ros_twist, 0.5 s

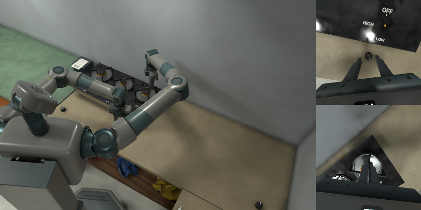R 685 -385 1010, 0 0 -100, -94 -33 0, 5. L 441 -223 909, 0 0 -100, -9 -100 0, 55. Base. Camera -449 -463 2116, 66 2 -75, 7 -100 4

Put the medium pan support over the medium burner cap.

right_twist: {linear: {x: -0.001, y: 0.000, z: -0.002}, angular: {x: 0.00, y: 0.00, z: 0.00}}
right_gripper: {position: 0.022}
left_twist: {linear: {x: 0.002, y: -0.002, z: -0.038}, angular: {x: 0.00, y: 0.00, z: -0.02}}
left_gripper: {position: 0.055}
cmd_vel: {linear: {x: 0.000, y: 0.000}, angular: {z: 0.000}}
